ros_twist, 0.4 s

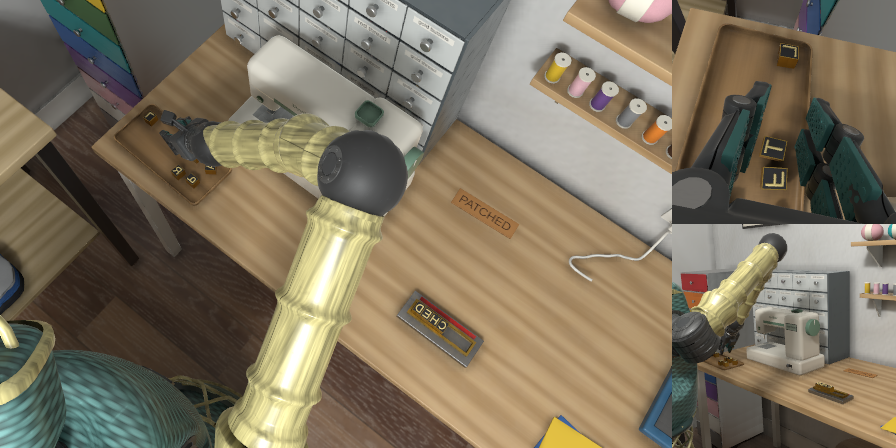R 675 277 77, 24 64 -73, 94 -35 1, 34. Camera 176 -281 1286, 36 11 -93, 44 -90 6

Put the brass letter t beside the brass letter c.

twist: {linear: {x: 0.003, y: 0.000, z: -0.041}, angular: {x: 0.00, y: 0.00, z: 0.00}}
gripper: {position: 0.034}
